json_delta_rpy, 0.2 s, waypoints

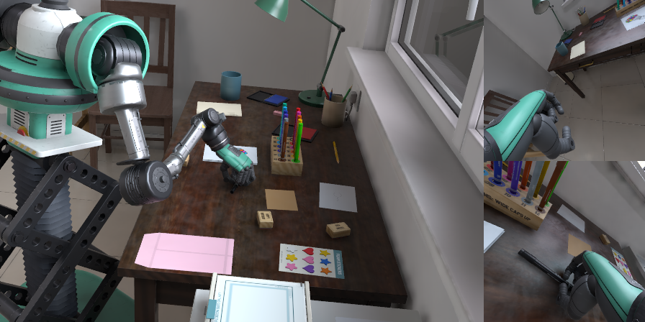R 374 -358 0, 0 0 -100, 40 -92 0, 2, tips 18 34 106, 18 56 108, 7 45 63, -10 43 56, -22 42 51. L 356 468 196, 0 -1 -100, -94 34 0, 14, tips 17 -27 107, 17 -67 108, 7 -43 74, -10 -40 66, -21 -39 60. Base. Camera -757 -1191 780, 72 53 -44, 62 -78 8

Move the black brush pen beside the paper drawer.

{"right": {"position": {"x": 0.1, "y": 0.0, "z": -1.3}, "rotation": {"roll": 0.0, "pitch": 0.1, "yaw": 0.0}, "grip": 0.04, "thumb": {"thumb_x": 0.0, "thumb_y": -2.0, "thumb_z": 0.0}, "index": {"index_x": 0.0, "index_y": 2.0, "index_z": 0.0}, "middle": {"middle_x": 0.0, "middle_y": 0.0, "middle_z": 0.4}, "ring": {"ring_x": -0.1, "ring_y": 0.3, "ring_z": -0.2}, "little": {"little_x": 0.4, "little_y": 0.0, "little_z": 0.0}}, "left": {"position": {"x": 0.2, "y": -0.3, "z": 0.1}, "thumb": {"thumb_x": -0.3, "thumb_y": 0.2, "thumb_z": 0.0}, "index": {"index_x": -0.4, "index_y": 0.0, "index_z": -0.1}, "middle": {"middle_x": 0.0, "middle_y": 0.0, "middle_z": 0.1}, "ring": {"ring_x": 0.0, "ring_y": -0.2, "ring_z": -0.4}, "little": {"little_x": 0.2, "little_y": 0.0, "little_z": 0.1}}}
